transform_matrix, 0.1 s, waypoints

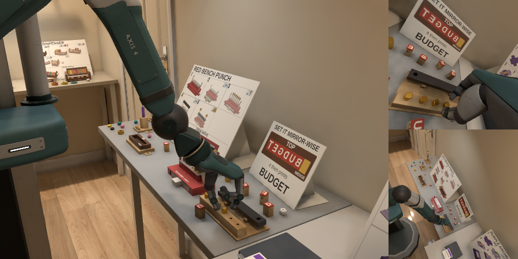R 294 493 49, 0 0 -100, 45 89 0, 10, tips 15 29 125, 15 65 125, 6 43 74. Base. Camera 897 98 474, -84 45 -32, 48 88 -3
matrix: -0.892 0.452 0.002 0.294 0.452 0.892 -0.001 0.493 -0.002 0.000 -1.000 0.049; gripper: 0.010; thumb: 0.015 0.029 0.125; index: 0.015 0.065 0.125; middle: 0.006 0.043 0.074
base: 0.000 0.000 0.000

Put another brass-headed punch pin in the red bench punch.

matrix: -0.892 0.453 0.003 0.294 0.453 0.892 -0.001 0.492 -0.003 0.000 -1.000 0.042; middle: 0.006 0.044 0.074
